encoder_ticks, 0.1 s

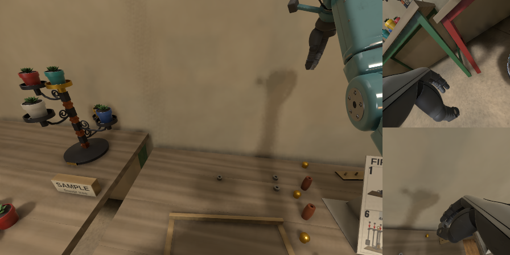R joints 123 31 -28 41 5 -107 29, 651 -524 1119, 4 -2 -100, 56 -83 4, 14, tips 15 31 124, 22 59 125, 4 62 126. L joints -46 2 37 99 95 -36 -87, 95 419 483, 0 0 -100, -100 0 0, 49, tips 15 -15 124, 21 -79 126, 4 -79 125. Torso joints 127. Base. Head -15 31. Camera 242 -24 1200, 83 -23 -51, -26 -96 0
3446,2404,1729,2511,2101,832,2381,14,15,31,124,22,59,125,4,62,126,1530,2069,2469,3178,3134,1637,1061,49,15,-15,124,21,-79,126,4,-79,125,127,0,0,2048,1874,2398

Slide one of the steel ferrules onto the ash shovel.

3446,2404,1729,2514,2101,831,2381,0,15,39,122,21,56,124,5,55,123,1531,2069,2469,3176,3136,1636,1060,49,15,-14,124,21,-79,126,4,-79,125,127,-12,27,1985,1875,2399
